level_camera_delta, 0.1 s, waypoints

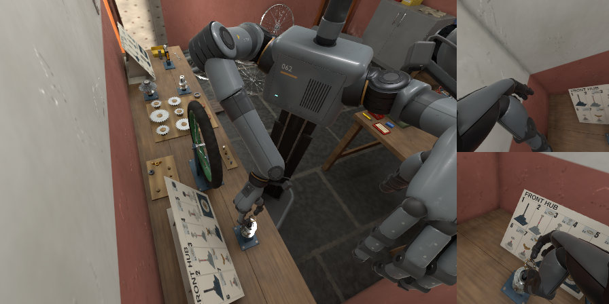R 110 687 254, 24 94 -24, -85 8 -52, 11, tips 18 27 108, 25 63 109, 6 45 63, -14 43 56. L 210 251 94, 0 100 0, 56 0 83, 96, tips 17 13 122, 29 -106 123, 6 -107 125, -18 -107 121. Base. Camera 892, 4 79 62, 100 -5 0

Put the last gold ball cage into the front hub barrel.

R500515501500500501489t502506498i500494497m500499501r500500501 L501500500 B500500500
